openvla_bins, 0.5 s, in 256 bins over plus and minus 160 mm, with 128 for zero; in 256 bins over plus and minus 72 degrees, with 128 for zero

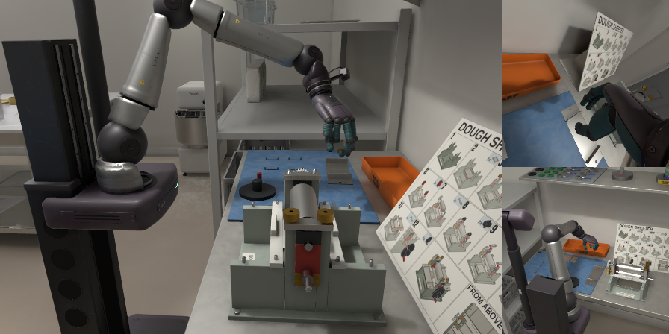R 216 -46 931, 2 94 34, 48 29 -83, 36, tips 15 22 125, 24 73 126, 6 72 125, -10 40 66, -21 39 60. Base. Camera 439, -2 -94 -34

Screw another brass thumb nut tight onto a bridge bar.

153 113 220 128 96 116 95 128 128 128 128 128 128 128 128 128 128 128 128 128 128 128 128 128 128
